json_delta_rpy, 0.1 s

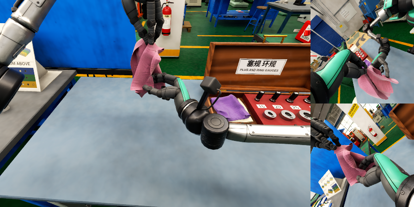R 484 48 200, 33 94 -8, 94 -33 0, 26, tips 15 26 124, 23 68 125, 6 67 125, -10 40 66, -22 39 59. L 508 45 324, -6 -26 -96, 24 93 -26, 0, tips 15 -38 125, 24 -50 126, 4 -48 126, -10 -43 56, -22 -42 51. Base. Head 4 36. Camera 149 6 444, 72 6 -70, 7 -100 -1

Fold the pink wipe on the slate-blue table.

{"right": {"grip": 0.26, "thumb": {"thumb_x": -0.1, "thumb_y": 1.1, "thumb_z": 0.0}, "middle": {"middle_x": 0.0, "middle_y": -1.5, "middle_z": 0.0}}}
